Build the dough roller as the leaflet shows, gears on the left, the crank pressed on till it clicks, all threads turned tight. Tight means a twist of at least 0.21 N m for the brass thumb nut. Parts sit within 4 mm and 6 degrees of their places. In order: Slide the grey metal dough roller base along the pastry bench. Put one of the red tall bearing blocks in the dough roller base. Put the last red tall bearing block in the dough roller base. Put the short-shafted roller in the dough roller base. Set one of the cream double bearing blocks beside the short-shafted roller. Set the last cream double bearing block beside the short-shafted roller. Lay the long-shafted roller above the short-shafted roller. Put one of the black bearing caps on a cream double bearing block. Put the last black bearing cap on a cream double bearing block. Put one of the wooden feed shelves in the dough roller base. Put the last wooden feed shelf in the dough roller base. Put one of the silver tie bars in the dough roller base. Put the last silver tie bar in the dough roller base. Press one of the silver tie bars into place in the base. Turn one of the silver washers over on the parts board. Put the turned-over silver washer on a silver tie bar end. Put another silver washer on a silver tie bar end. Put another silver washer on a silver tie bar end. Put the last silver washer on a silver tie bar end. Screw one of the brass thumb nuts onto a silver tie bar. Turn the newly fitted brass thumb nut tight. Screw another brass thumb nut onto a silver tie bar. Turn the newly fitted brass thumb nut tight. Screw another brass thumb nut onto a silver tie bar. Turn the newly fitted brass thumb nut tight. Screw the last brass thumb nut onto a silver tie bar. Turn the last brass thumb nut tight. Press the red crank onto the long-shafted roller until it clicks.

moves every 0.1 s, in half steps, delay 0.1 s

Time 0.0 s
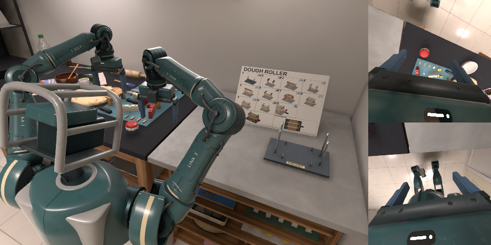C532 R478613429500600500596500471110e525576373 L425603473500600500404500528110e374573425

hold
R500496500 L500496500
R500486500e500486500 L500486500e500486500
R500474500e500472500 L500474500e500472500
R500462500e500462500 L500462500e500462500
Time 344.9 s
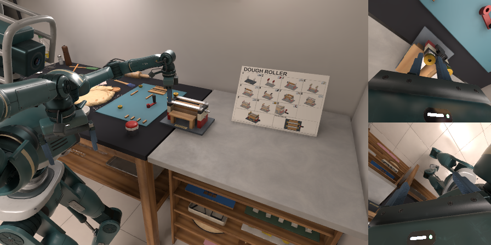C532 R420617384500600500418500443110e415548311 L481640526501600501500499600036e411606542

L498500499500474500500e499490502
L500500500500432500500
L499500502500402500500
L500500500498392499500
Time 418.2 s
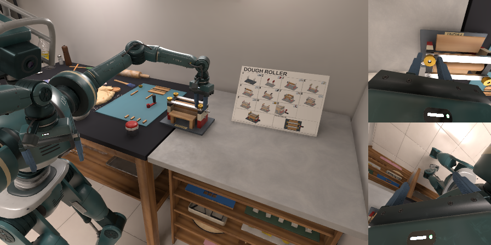C532 R413617375500600500408500461110e393548304 L520641505500600500415500552036e446576515

L500502500500396500500
L500500500500396500500
L500500500500396500500
L500498500502394501500e502492492
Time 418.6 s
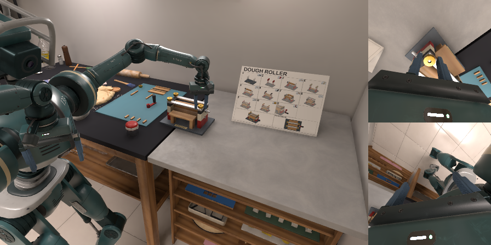C532 R413617375500600500408500461110e393548304 L520641505500600500403500477036e446574513

L500500500502394501500
L500502500500404500500
L500500500501438498500
hold
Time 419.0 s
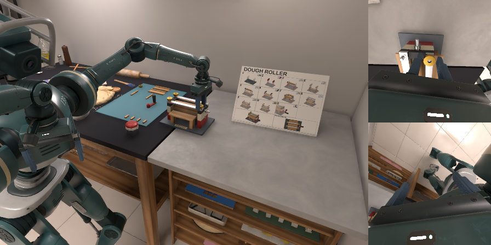C532 R413617375500600500408500461110e393548304 L520641505499600500446500416036e447572512

hold
L500500500500500500500
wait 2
L500500500500500500464
hold
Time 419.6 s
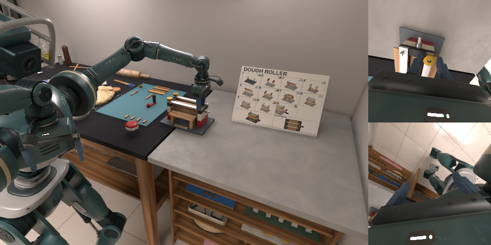C532 R413617375500600500408500461110e393548304 L520641505500600501455501411036e447571511

hold
hold
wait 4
L498500499500506500500
L498500499499532502500
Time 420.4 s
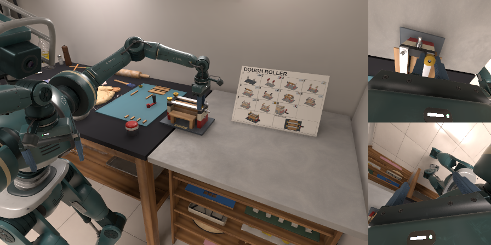C532 R413617375500600500408500461110e393548304 L520641505500600501455501411025e447571511

L501500498499556502500
L501500498500544500500
L499500497500518500500
hold
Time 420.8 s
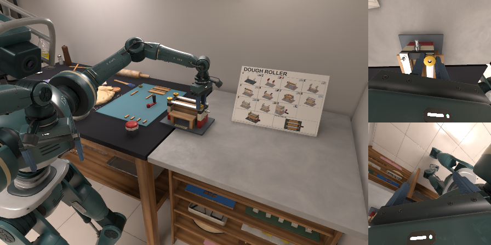C532 R413617375500600500408500461110e393548304 L520641505499600501433500425027e447572512

hold
L498500499498504499515
hold
L500500500500502500500
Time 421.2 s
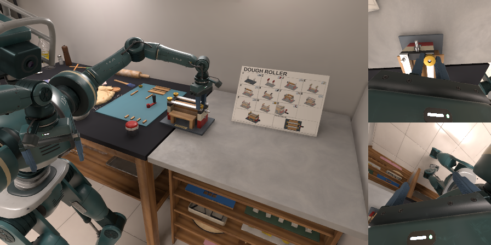C532 R413617375500600500408500461110e393548304 L520641505500600500432500427032e446572512

hold
L500500500
hold
L500500500
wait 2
L500478500
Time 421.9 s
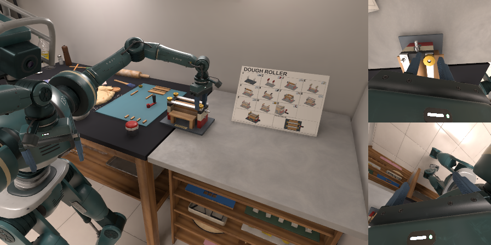C532 R413617375500600500408500461110e393548304 L520641505500600501431500427042e446572512

L500454500
L500430500
L500416500
L496404503500498500500
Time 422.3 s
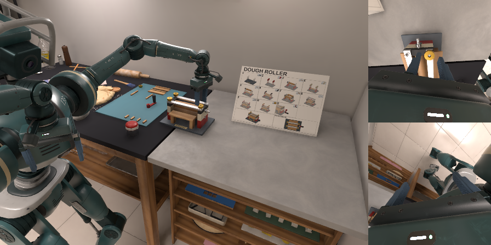C532 R413617375500600500408500461110e393548304 L520632505500600501431501427042e445569511

L491402509502496501500
L477414531505486498500e476474507
L461436552507476495500
L447466569510470494500
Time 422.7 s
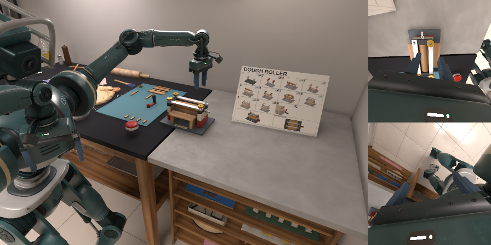C532 R413617375500600500408500461110e393547304 L519614506500600502433501425042e442563510

L439490574512466495500
L439500574512464495500
L442500573511466492500
L441500575511466492500
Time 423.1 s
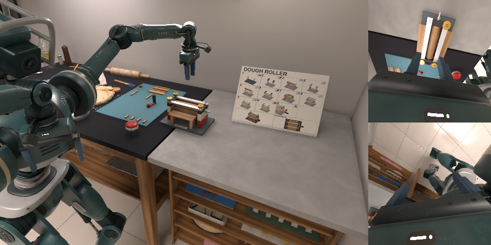C532 R413617375500600500408500461110e394547304 L506607523504599511456511411042e429560520

L439500574511466492500
L441500575511466492500
L441500575510466490500
L441500575510466490500
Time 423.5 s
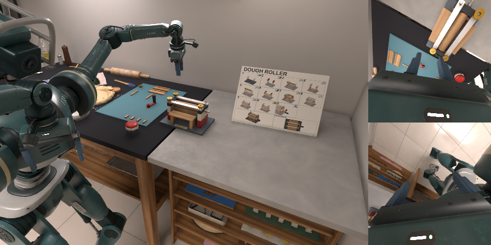C532 R413617375500600500408500461110e394547304 L493607540507598520481521404042e414563530

L439500574510466490500e442542535
L440500572510468490500e444542529
L441500575509468487500e446530521
L441498575509466487500
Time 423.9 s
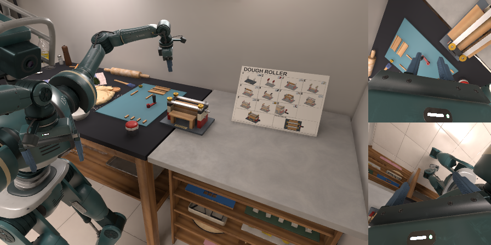C532 R413617375500600500408500461110e393548304 L480607556510595529508528404042e401572538

L441498575509466487500
L438498576510468485500
L438498576509468484500
L438496576510468482500
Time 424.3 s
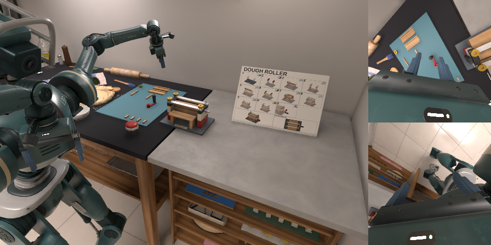C532 R413617375500600500408500461110e393548304 L467607572512592538534532411042e388574539

L441498575508468481500
L441498575508470481500
L441498575508470481500
L439498574508470481500
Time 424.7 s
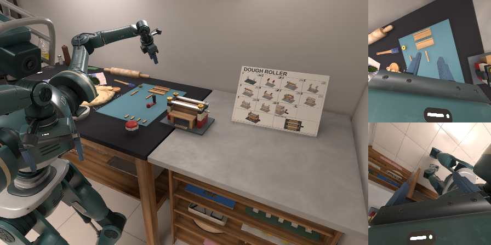C532 R413617375500600500408500461110e393548304 L454607589515588546558530424042e377574538

L440498572509470480500
L439498574507470479500
L439498574506472476500
L441498575506474476500
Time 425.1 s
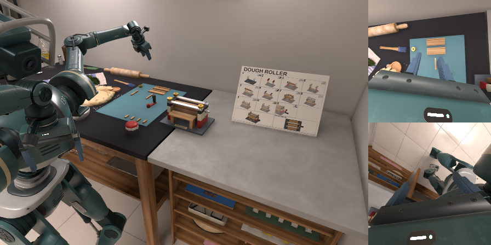C532 R413617375500600500408500461110e393548304 L441607605517582554577523441042e369575536

L441498575508472477500
L442500573506472476500e485524503
L444506570506474476500e488528505
L451530560506478481500
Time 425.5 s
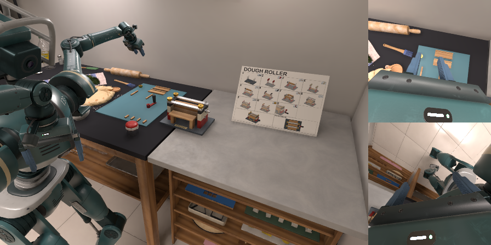C532 R413617375500600500408500461110e393548304 L428606621519576562591510459042e365579536

L464556546505482487500
L479574527502490492500
L493584510502496496500
L499586502
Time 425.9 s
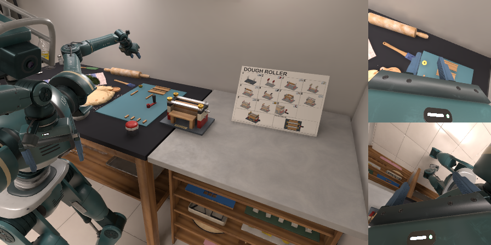C532 R413617375500600500408500461110e393548304 L420617632520572566596500471042e362585537

L500588500e494530503
L501590498
L501588498
L500584500
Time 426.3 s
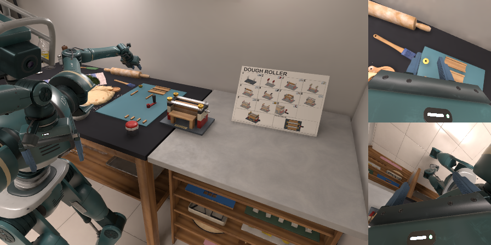C532 R413617375500600500408500461110e393548304 L420636632520572567596500472042e361591538

L500578500
L501560498
L500538500
L498518499
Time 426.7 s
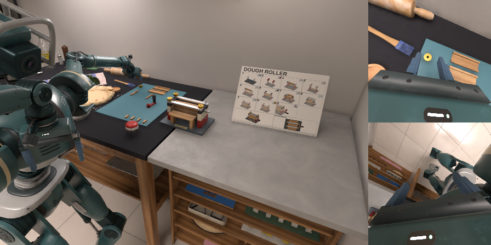C532 R413617375500600500408500461110e393548304 L420653632520572567596500472042e363595539

L498506499
hold
hold
L506510519500498500500
